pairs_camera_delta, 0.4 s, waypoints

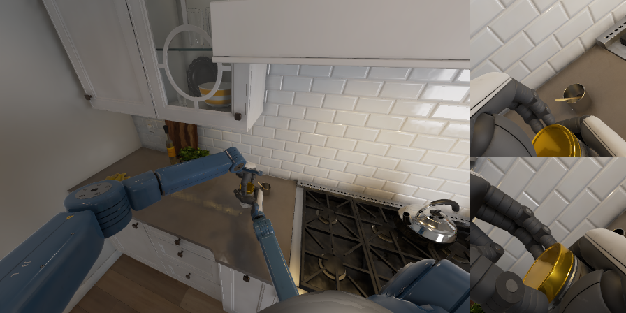R 28 188 956, -74 -29 60, 67 -41 63, 20, tips 20 39 175, 29 89 177, 6 71 174, -18 80 172, -39 123 155. L 69 159 894, 2 84 55, -39 51 -77, 77, tips 22 -15 176, 33 -113 178, 8 -114 178, -15 -61 79, -31 -60 72. Camera 819, 0 -84 -54

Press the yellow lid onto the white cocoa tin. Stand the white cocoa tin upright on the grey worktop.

R: position x=+0 y=-3 z=-2 rotation rx=-0.4 ry=+0.4 rz=-0.3 grip=-17 thumb thumb_x=+4 thumb_y=+22 thumb_z=-6 index index_x=+0 index_y=-10 index_z=-3 middle middle_x=-1 middle_y=+0 middle_z=+0 ring ring_x=+0 ring_y=-1 ring_z=+0 little little_x=+1 little_y=+1 little_z=+0 | L: position x=+0 y=+15 z=+10 rotation rx=+0.2 ry=+0.0 rz=+0.0 grip=-15 thumb thumb_x=+2 thumb_y=-31 thumb_z=-5 index index_x=-1 index_y=+14 index_z=-2 middle middle_x=+1 middle_y=+15 middle_z=-3 ring ring_x=+0 ring_y=+0 ring_z=-1 little little_x=+1 little_y=+1 little_z=+0
